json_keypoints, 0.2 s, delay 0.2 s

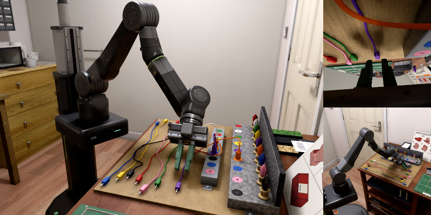R 723 -94 50, 37 -67 -64, 87 48 0, 17. Camera 1119 -547 407, -69 66 -30, 69 73 0
{"arm": {"points": [678.9, -13.7, 127.2, 707.5, -102.8, 49.9, 739.4, -85.1, 49.9]}}

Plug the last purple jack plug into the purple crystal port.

{"arm": {"points": [680.5, -18.3, 124.0, 709.3, -107.6, 47.0, 741.1, -89.6, 46.7]}}
